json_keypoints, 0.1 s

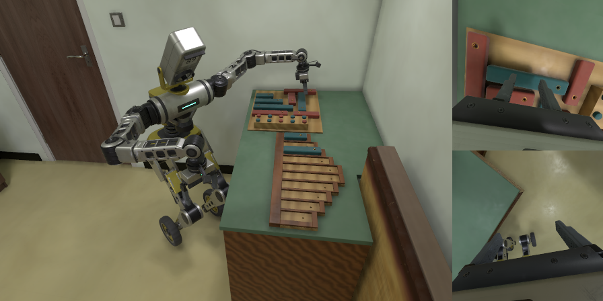R 502 -229 898, 0 0 -100, 0 -100 0, 110. L 220 720 875, 15 12 -98, 64 -76 1, 47. Base. Camera 1179 -609 1652, -64 48 -60, 64 77 -7
{"right": {"points": [502.0, -229.1, 1018.4, 502.0, -164.0, 898.5, 502.0, -294.0, 898.4]}, "left": {"points": [202.4, 706.3, 992.6, 241.7, 694.8, 874.9, 198.7, 745.8, 874.5]}, "base": [0.0, 0.0, 0.000]}

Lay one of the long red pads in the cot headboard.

{"right": {"points": [501.9, -229.0, 1018.5, 501.9, -164.0, 898.5, 501.9, -294.0, 898.5]}, "left": {"points": [167.9, 748.7, 990.8, 212.3, 742.3, 874.6, 169.3, 793.3, 874.5]}}
